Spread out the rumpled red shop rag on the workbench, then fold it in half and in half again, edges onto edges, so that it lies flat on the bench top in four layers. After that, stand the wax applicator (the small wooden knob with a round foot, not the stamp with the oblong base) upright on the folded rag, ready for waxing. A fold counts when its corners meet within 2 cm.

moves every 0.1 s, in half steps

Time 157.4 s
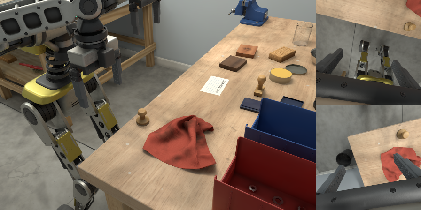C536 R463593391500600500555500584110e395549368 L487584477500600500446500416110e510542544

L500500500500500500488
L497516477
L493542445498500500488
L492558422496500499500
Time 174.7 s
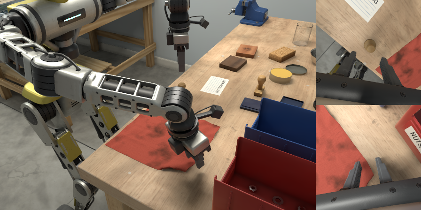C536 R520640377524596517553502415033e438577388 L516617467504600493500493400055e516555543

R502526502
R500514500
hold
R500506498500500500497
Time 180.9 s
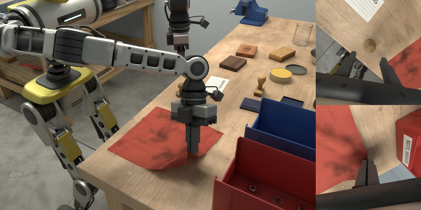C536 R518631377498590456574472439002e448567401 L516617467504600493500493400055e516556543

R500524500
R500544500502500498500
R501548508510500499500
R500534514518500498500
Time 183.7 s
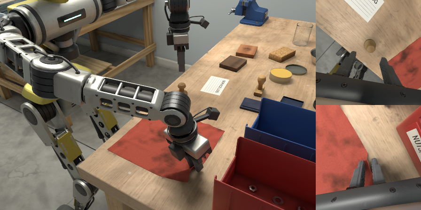C536 R520642374526596512563492423022e437578386 L516617467504600493500493400055e516556543

R500500500
hold
R500496498500500500503 L498500498500498500497
R505474493499500496500 L491500491500490502500
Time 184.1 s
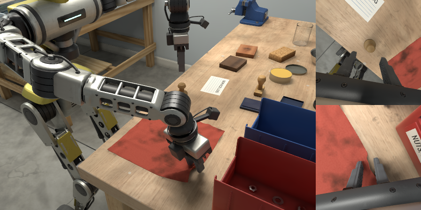C536 R520641374526596511563492423025e437577386 L516617467504600493501493400053e516556543

R505450491497500494500 L482500482499482504494
R484446500498496498500 L475504475499474506500
R455458516500494502503e449454457 L470508470499470508497
R432474527499492504500e434462447 L468512468499468508500
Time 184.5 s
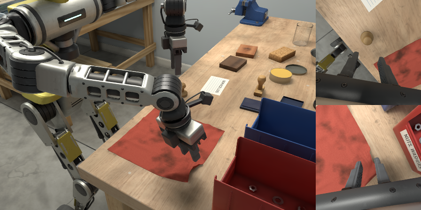C536 R515631375528596511565490425028e431570380 L510618461501600493522493403044e516555537

R421484534499490506500e430470452 L466514465497466508497
R417490535501488508500 L468514466497466508500
R417490533501488508503 L468514466499466510496
R419490534501488508500 L468514466499466510500
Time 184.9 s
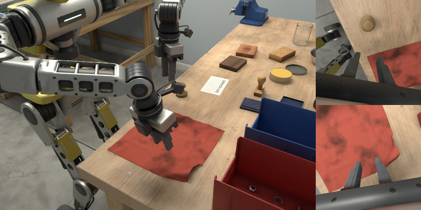C536 R499628382523597512571492430031e416565371 L504621454497600492543494410037e517556530

R419492534501488508500 L468514468497466508497
R421494534501488508500 L468514468497466508500
R421496532499488508500 L468516468499466508500
R421502532499488508500 L468520466499466508500e497502465
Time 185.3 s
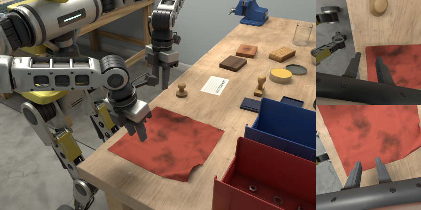C536 R482627389517598514577496437031e403562367 L497624447493599489565496424034e516557522

R417510533501488508503 L470526466499468508500e496504467
R413522535501488506500 L470534468497468508500
R417532533499488506500e449506491 L470540470497470508500
R449522521e470502496 L480528481499480504500
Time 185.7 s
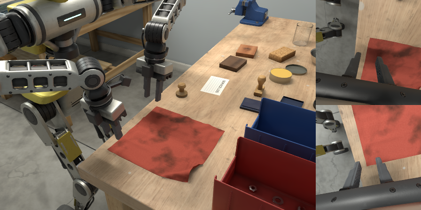C536 R463632397511598514583499444034e392563364 L490632439490599486583500444034e516560515

R485508508e492500499
hold
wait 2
R500500500
hold
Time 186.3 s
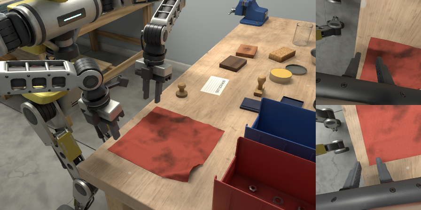C536 R462632397510598514583500444034e391563364 L490632439491599486583500445034e515560514

hold
R502532502498498500500 L502532502498500500500
R503560504 L505560507496500497500
R501558504 L505560507
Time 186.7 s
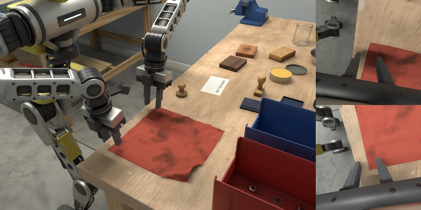C536 R462640398510599514584499445034e392566364 L490640440491598484583498445034e516563514

R500536502500500498500 L502536502
R500518502 L500518500
R500506500
hold
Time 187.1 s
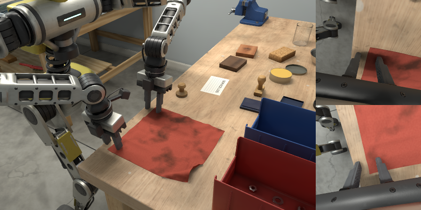C536 R462643398511598513583498445034e393568364 L490643440492598484583498445034e516566514

R500504500500500502497 L500504500500500500497
hold
L500504500502500500497
R498504500502500500497
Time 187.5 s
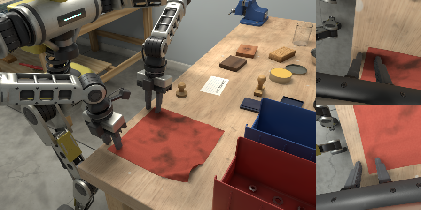C536 R463643398511599513583498445031e393567364 L491643440492598484583497445028e516566514

L500502502502500502497
R498504502502500500497
R498504502500500502500 L500504500500500500497
R498504502500500502497
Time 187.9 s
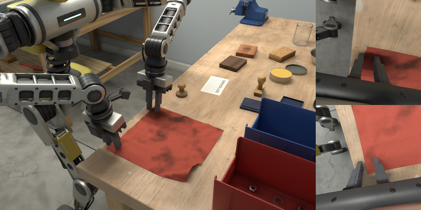C536 R463643398511598513583498445022e393568364 L491643440492598484583498445023e516566514

L500504500500500500497
R498504500502500502497
L500504502502500502497
R498504502502500500497
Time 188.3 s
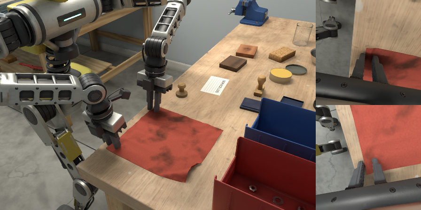C536 R463643398511598513584498445019e393568364 L491643440492598484583498445017e516566514

L498504502502500500497
R498504502500500502497
L500504502500500500497
R498504500500500502497
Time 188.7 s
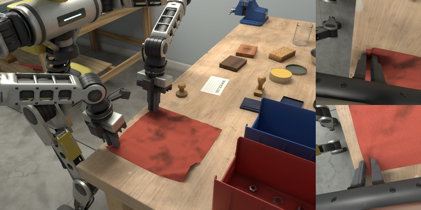C536 R463643398511599513584498445013e393568364 L491643440492598484583497445011e516566514

L500504500500500502497
R498504500502500500497
L500504502502500500497
R498506502502500502497
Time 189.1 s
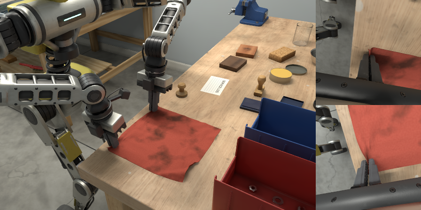C536 R463643398512598514583498445002e393568364 L491643440492598484583498445002e516566514

hold
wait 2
L500504500502500500506
R498506500500500500506
hold
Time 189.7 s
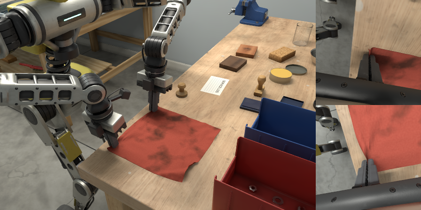C536 R463643398511598513584498445002e393568364 L491643440492598484583498445002e516566514

hold
hold
hold
R491498509 L491498507
R482492516 L484492516
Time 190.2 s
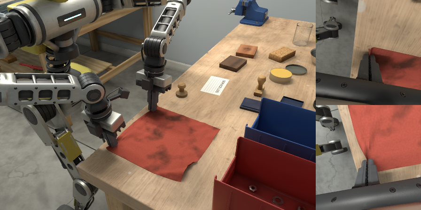C536 R462643399511598513584498445002e392568364 L490643440492598485583498445002e516565514

R475492523 L477490523
R472494527e490490501 L472494527
R482498518e496492501 L482498518
hold
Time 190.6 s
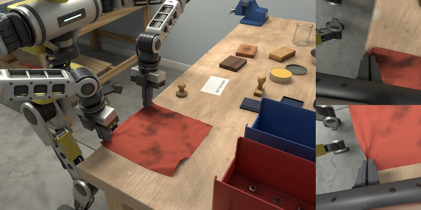C536 R457642403511598513583498445002e390566364 L485642445492598485583498445002e516564516

L500500500
L500500500
hold
R504494497 L504494499
R522462485 L522462485
R544428472 L544428470498500502500e496464503
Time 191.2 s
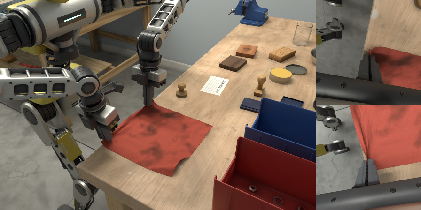C536 R459638402511598514584498445002e390565364 L487638444492598485583498445002e516563517

R562420460 L560420461e494466497
R571428455 L569428455498500502500
R579438450 L575440449
R584452445500498502500 L582450446498500502500
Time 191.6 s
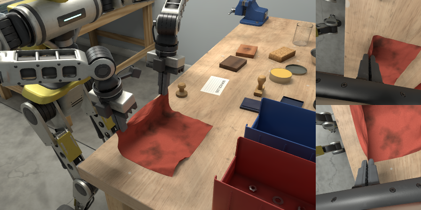C536 R471624394511598514584499445002e399559366 L499624436491598483583499445002e515558515

R588478443 L586478443498500502500
R588508441500500500500 L588506441498500502500
R587536441 L584534443498498502500
R578556446 L576554447496498501500
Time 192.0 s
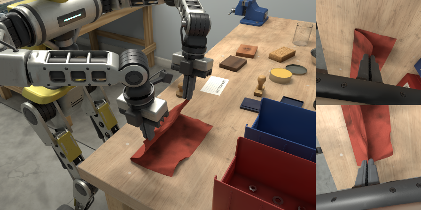C536 R492622380509598515584500446002e416562371 L520622422488598482583500445002e512563503

R560566459500500500500 L560566461496500501500
R540566473 L542566473
R525562481 L526562483498498500500
R516556486 L516554488498498500500
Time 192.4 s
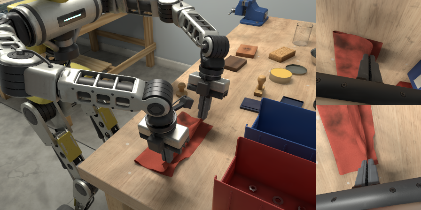C536 R502636374509598515584501446002e427571377 L529635416487597480584500445002e508573492

R509536493 L509534493
L504512499500500500500
hold
hold
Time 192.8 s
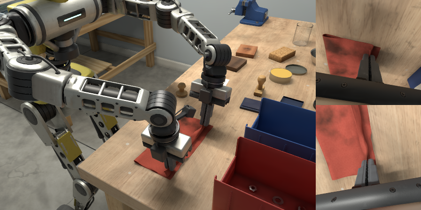C536 R503640373509598515584500446002e429574378 L531640415487597479584500445002e506576491

hold
hold
L500500500
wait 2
R485464510 L483466510
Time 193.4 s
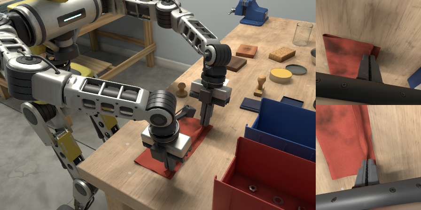C536 R503640373509599515584500446002e429574378 L530639415487597480584500445002e506576490

R467430520e455450472 L465432524
R449416532e442438468 L449418536
R438428540 L438428542e526440566
R432446543 L432446543
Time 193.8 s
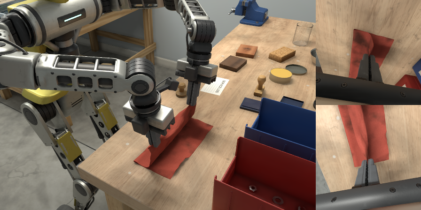C536 R492623380510599514584499446002e417562372 L519623423487597479584499445002e513565503

R438466540 L438466540
R482500512 L482498512
R533530478 L533528478
R557548463 L558548461
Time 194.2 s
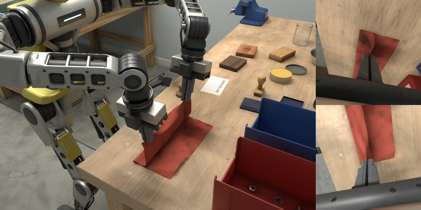C536 R491625381509598515584501446002e413561370 L518625423486597480584501445002e514563507

R557552463 L555552463
R549550468 L546550470
R544552474 L542550471
R535550478 L535550476
